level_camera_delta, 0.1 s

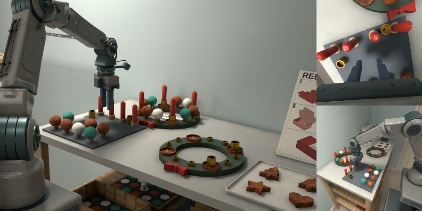R -184 408 1387, 1 100 1, 62 0 -78, 36. Base. Camera 491, 1 28 96, 100 -3 0

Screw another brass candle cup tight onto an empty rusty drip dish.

R471506527500481500500
